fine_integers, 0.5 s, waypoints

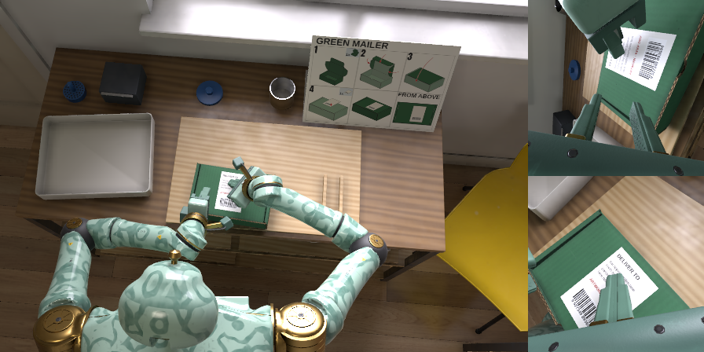R 501 -84 104, 36 47 -81, 80 -60 0, 0. L 447 -11 144, 72 -12 -68, -67 12 -73, 38. Base. Camera 48 -162 1516, 32 -1 -95, -1 -100 0
50146,-8374,10409,-24604,-12203,-8077,0,44737,-1085,14365,-16005,18969,-8279,3803,0,0,0

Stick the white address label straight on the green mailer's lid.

48021,-8003,9161,-24599,-12218,-8081,0,50969,8556,16024,-15918,19072,-8349,5698,-13,-12,-2
